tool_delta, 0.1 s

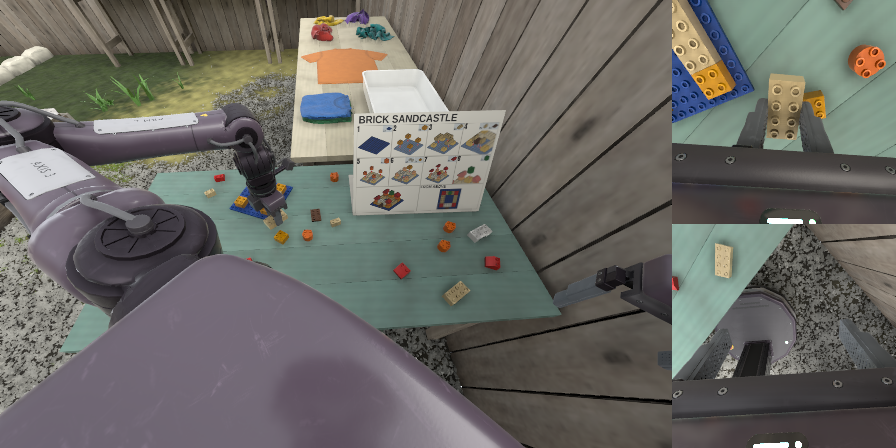R 376 329 56, 0 100 0, 77 0 -63, 110. L -181 535 391, 0 100 -1, 69 0 -72, 30. Base. Head 39 55. Camera 597, 0 82 57, 100 0 0

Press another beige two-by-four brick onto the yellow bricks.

R500500500500500500500 L504436499501501481470 B500500500 E499500
